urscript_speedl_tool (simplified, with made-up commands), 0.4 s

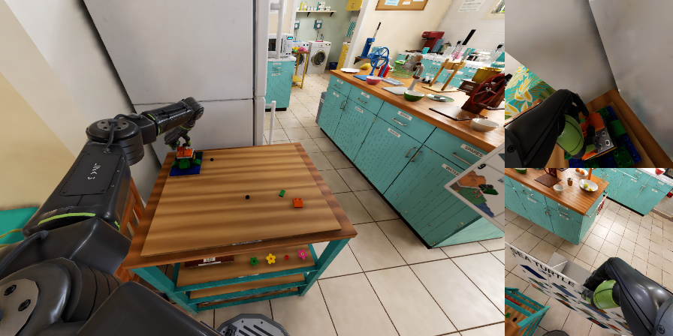R 643 71 131, -35 91 23, 93 32 18, 0, tips 14 40 124, 19 53 126, 3 54 126, -13 52 121, -27 52 109. L -325 435 632, -1 99 16, 99 -2 13, 11, tips 18 -28 107, 18 -64 108, 7 -45 62, -10 -43 56, -22 -42 51. Base. Head 24 41. Camera 1361, 0 66 75, 100 0 0

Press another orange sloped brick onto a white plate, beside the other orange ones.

right: speedl(in_tool([0.000, 0.000, 0.000, 0.00, 0.00, 0.00]), a=5)
right: rq_move(254)
right: set_thumb([0.000, 0.000, 0.000])
right: set_index([0.000, 0.000, 0.000])
right: set_middle([0.000, 0.000, 0.000])
right: set_ring([0.000, 0.000, 0.000])
right: set_little([0.000, 0.000, 0.000])
left: speedl(in_tool([-0.001, 0.001, 0.005, 0.00, 0.00, 0.00]), a=5)
left: rq_move(255)
left: set_thumb([0.000, -0.004, -0.001])
left: set_index([0.000, 0.000, 0.000])
left: set_middle([0.000, 0.000, 0.000])
left: set_ring([0.000, 0.000, 0.000])
left: set_little([0.000, 0.000, 0.000])
set_base([0.000, 0.000, 0.000])
set_head([0.00, 0.00])
